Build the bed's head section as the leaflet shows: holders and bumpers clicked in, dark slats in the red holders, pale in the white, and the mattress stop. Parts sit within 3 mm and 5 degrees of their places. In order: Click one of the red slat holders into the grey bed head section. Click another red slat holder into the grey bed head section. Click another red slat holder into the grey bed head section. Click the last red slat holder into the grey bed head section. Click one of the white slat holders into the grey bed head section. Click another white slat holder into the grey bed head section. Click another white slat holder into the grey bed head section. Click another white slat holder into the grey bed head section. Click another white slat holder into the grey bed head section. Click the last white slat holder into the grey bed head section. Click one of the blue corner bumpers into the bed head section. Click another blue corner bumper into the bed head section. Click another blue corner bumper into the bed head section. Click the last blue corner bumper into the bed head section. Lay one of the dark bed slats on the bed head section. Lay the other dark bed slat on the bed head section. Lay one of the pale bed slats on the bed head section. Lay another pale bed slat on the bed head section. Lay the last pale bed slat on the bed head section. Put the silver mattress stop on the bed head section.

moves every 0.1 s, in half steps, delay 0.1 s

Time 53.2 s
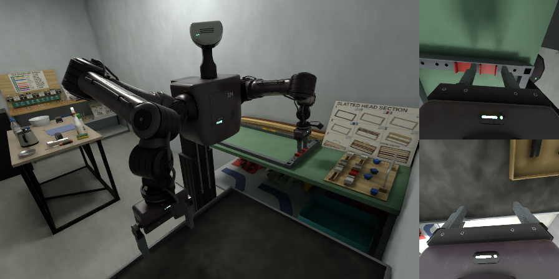C523 R470602338500600500427500432110e421511391 L624643511504600496427500432057e590541457

L570500415502498502500
L576500408502498502500
L577500406e504496504
L577500406502500502500e517496513
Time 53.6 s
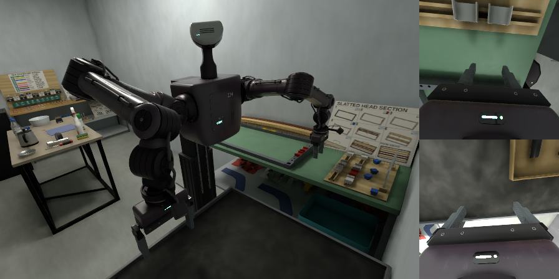C523 R471602338500600500427500432110e421511391 L639644492502600498427500431060e586540454

L578500410
L574498414500498500500
L561500427500498502500
L548502442
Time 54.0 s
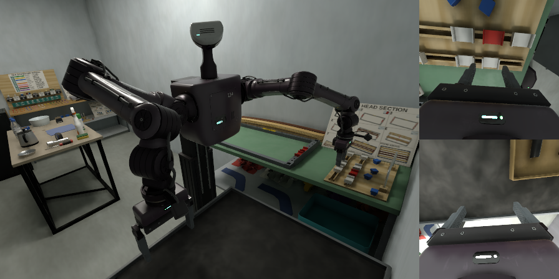C523 R471602338500600500427500432110e421511391 L658644469500600500428500431060e593541459

L531510464
L517518481
L507518491
L502514500
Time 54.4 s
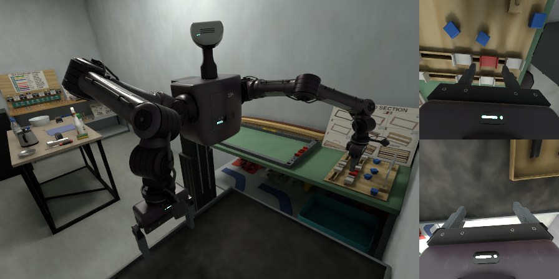C523 R471602338500600500427500432110e421511391 L664646461500600500428500431060e597545462

L498508502
hold
L500500502
hold
